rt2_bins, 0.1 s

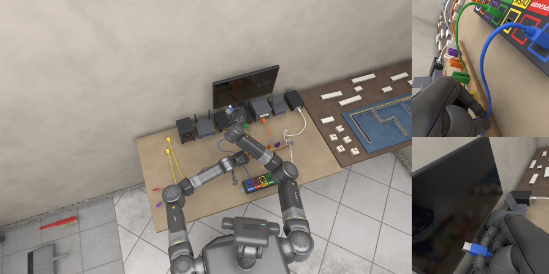R 742 -131 267, 77 30 -57, 34 -94 -3, 2, tips 18 37 106, 18 63 107, 6 45 62, -10 43 56, -22 41 51. L 547 -141 33, 42 5 -91, -11 99 0, 0, tips 15 -40 125, 16 -54 126, 7 -45 63, -10 -43 56, -22 -42 51. Base. Camera -35 114 1461, 48 -6 -88, -19 -98 -4

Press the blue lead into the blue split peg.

0 128 121 118 124 133 126 255 128 128 128 128 128 128 128 128 128 128 128 128 128 128 128 128 128 128 128 128 128 254 128 128 128 128 128 128 128 128 128 128 128 128 128 128 128 128 128 128
